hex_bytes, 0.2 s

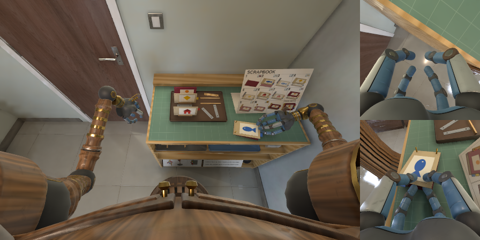R 523 809 409, -85 52 -11, 35 71 61, 26, tips 0 -23 179, 23 0 179, 0 23 179, -23 0 178. L -297 815 503, 24 96 14, 94 -20 -27, 40, tips 0 30 179, 30 0 179, 0 -29 179, -30 0 179. Base. Camera 849, 0 87 50, 100 0 0

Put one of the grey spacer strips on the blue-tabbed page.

76584275A7A878E814DDF800800800800800800800800800800800800800800800800800800CAF800800800800800800800800800800800800800800800
